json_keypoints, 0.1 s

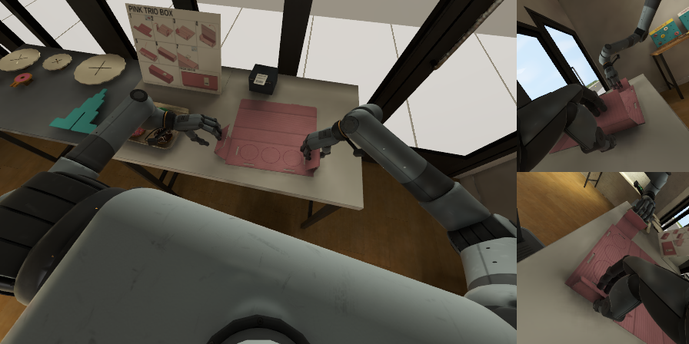R 503 -70 38, 4 -11 -99, -16 98 -12, 19, tips 17 29 123, 25 63 124, 6 65 124, -14 62 121. L 429 317 71, 10 -55 -83, -39 75 -54, 48, tips 17 -15 124, 26 -79 125, 6 -79 125, -15 -79 121. Base. Head 19 64. Camera 107 20 612, 41 14 -90, 32 -95 0
{"right": {"points": [498.9, -56.4, 157.4, 506.4, -89.1, 40.6, 500.3, -50.7, 36.0], "thumb": [16.5, 28.6, 122.8], "index": [25.0, 62.9, 124.0], "middle": [5.6, 65.3, 123.7], "ring": [-13.9, 61.9, 120.9]}, "left": {"points": [417.2, 383.0, 170.4, 416.1, 342.5, 52.5, 442.6, 291.9, 89.1], "thumb": [16.9, -14.8, 123.8], "index": [26.5, -78.9, 124.6], "middle": [5.6, -79.3, 124.7], "ring": [-15.5, -79.1, 121.2]}, "base": [0.0, 0.0, 0.000], "head": [0.329, 1.119]}

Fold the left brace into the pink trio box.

{"right": {"points": [499.1, -56.0, 150.2, 504.7, -82.9, 32.8, 500.9, -59.0, 29.6], "thumb": [20.6, 59.7, 109.8], "index": [24.0, 46.5, 118.1], "middle": [5.6, 57.8, 121.0], "ring": [-13.9, 58.2, 119.9]}, "left": {"points": [429.2, 359.3, 170.1, 433.5, 319.8, 52.8, 446.9, 269.8, 86.3], "thumb": [16.9, -19.8, 123.8], "index": [26.5, -74.9, 124.6], "middle": [5.6, -73.3, 124.7], "ring": [-15.5, -74.1, 121.2]}}
